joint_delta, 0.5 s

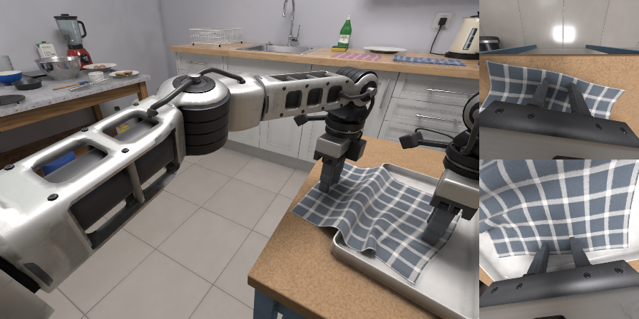R joints 117 18 -128 75 -56 72 150, 525 -121 18, 0 0 -100, 96 -28 0, 40. L joints 97 4 -99 43 -78 89 -68, 584 61 13, 0 0 -100, 96 -28 0, 38. Torso joints 232. Base. Head 28 31. Camera 118 42 328, 76 40 -52, 47 -88 0

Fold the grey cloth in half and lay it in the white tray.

R494491501493499496504470 L494501499488500500488473
